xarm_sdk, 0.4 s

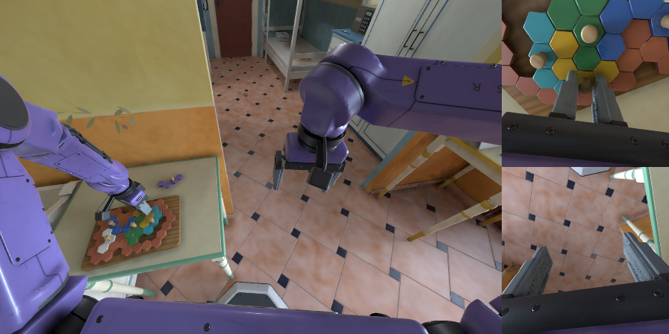R 346 -92 312, 0 0 -100, 0 100 0, 94. L 389 418 42, 0 0 -100, 32 95 0, 23. Base. Camera 128 5 618, 65 4 -76, 6 -100 0
right.set_servo_cartesian([346.3, -92.4, 312.4, -180.0, 0.0, 180.0])
right.set_gripper_position(850)
left.set_servo_cartesian([389.3, 418.4, 42.0, 180.0, -0.1, 161.4])
left.set_gripper_position(204)
base.move(0.0, 0.0, 0.0)

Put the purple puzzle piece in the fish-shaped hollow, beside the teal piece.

right.set_servo_cartesian([346.2, -92.7, 312.5, -180.0, 0.0, 180.0])
left.set_servo_cartesian([414.4, 410.8, 79.3, 179.9, 0.0, 167.2])
left.set_gripper_position(259)
base.move(0.1, 0.0, 0.0)
